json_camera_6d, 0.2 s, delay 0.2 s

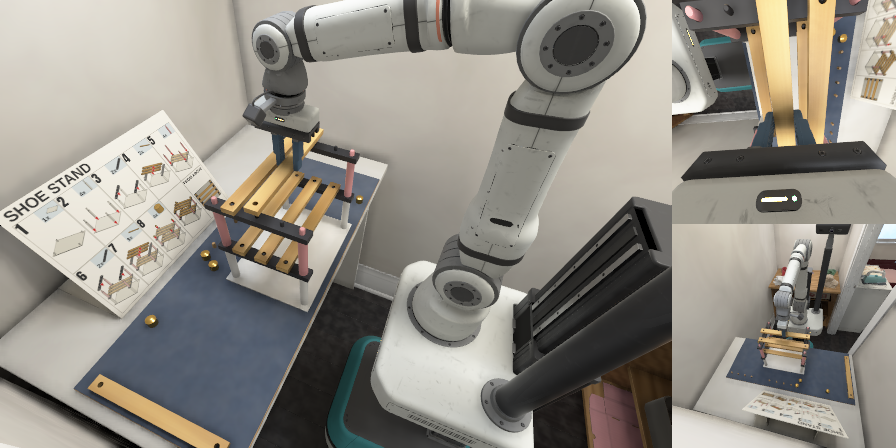R -95 -126 661, -6 67 74, -93 -31 21, 27. Base. Camera 1572, 6 -67 -74
{"arm": {"position": [-0.095, -0.126, 0.661], "rotation": [-0.371, 0.677, -0.636, -0.927, -0.313, 0.207], "gripper": 0.027}, "base": [0.000, 0.000, 0.000]}

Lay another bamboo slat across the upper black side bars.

{"arm": {"position": [-0.096, -0.113, 0.675], "rotation": [-0.375, 0.676, -0.635, -0.925, -0.316, 0.210], "gripper": 0.017}, "base": [0.000, 0.000, 0.000]}
